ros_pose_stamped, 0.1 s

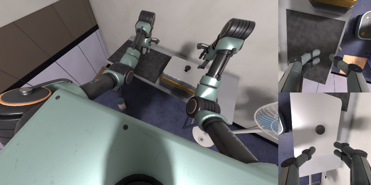R 652 -172 1093, 32 0 -95, 95 -2 32, 47, tips 0 -33 145, 12 32 146, -12 32 147. L 678 194 1028, 14 0 -99, -99 0 -14, 24, tips 0 21 146, 12 -20 147, -12 -20 147. Base. Camera 114 23 1518, 42 17 -89, 37 -93 0
right_pose: {position: {x: 0.6521, y: -0.1722, z: 1.0934}, orientation: {x: 0.705, y: 0.691, z: 0.115, w: 0.112}}
right_gripper: {position: 0.0472}
right_thumb: {thumb_x: 0.0000, thumb_y: -0.0325, thumb_z: 0.1455}
right_index: {index_x: 0.0115, index_y: 0.0317, index_z: 0.1465}
right_middle: {middle_x: -0.0115, middle_y: 0.0319, middle_z: 0.1466}
left_pose: {position: {x: 0.6779, y: 0.1937, z: 1.0279}, orientation: {x: -0.705, y: 0.705, z: -0.050, w: 0.051}}
left_gripper: {position: 0.0237}
left_thumb: {thumb_x: 0.0000, thumb_y: 0.0210, thumb_z: 0.1457}
left_index: {index_x: 0.0115, index_y: -0.0197, index_z: 0.1469}
left_middle: {middle_x: -0.0115, middle_y: -0.0199, middle_z: 0.1466}
base: {forward: 0.0000, left: 0.0000, turn_left: 0.000}

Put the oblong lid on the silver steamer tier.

right_pose: {position: {x: 0.6514, y: -0.1775, z: 1.0994}, orientation: {x: 0.698, y: 0.695, z: 0.123, w: 0.122}}
right_gripper: {position: 0.0475}
right_thumb: {thumb_x: 0.0000, thumb_y: -0.0328, thumb_z: 0.1455}
right_index: {index_x: 0.0115, index_y: 0.0314, index_z: 0.1464}
right_middle: {middle_x: -0.0115, middle_y: 0.0319, middle_z: 0.1469}
left_pose: {position: {x: 0.6783, y: 0.1940, z: 1.0278}, orientation: {x: -0.705, y: 0.705, z: -0.050, w: 0.051}}
left_gripper: {position: 0.0238}
left_thumb: {thumb_x: 0.0000, thumb_y: 0.0210, thumb_z: 0.1458}
left_middle: {middle_x: -0.0115, middle_y: -0.0200, middle_z: 0.1465}
base: {forward: 0.0001, left: 0.0000, turn_left: 0.000}
